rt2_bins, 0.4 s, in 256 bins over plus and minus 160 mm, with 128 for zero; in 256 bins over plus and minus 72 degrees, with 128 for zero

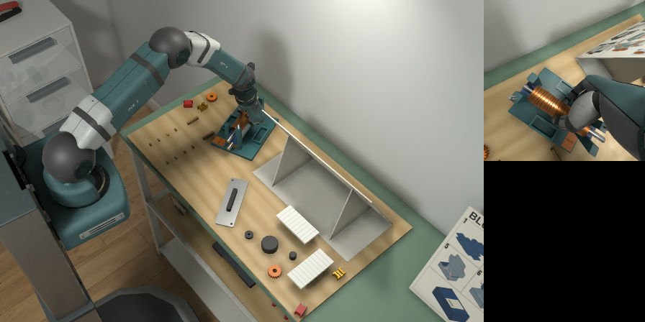R 643 179 93, -11 58 -80, 40 -71 -57, 16, tips 14 26 124, 14 70 125, 7 45 63. Base. Camera -35 -896 1467, 32 53 -78, 84 -55 -2

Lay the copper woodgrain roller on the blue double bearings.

0 128 128 127 128 128 128 187 124 87 144 120 171 146 128 128 129 128 128 128
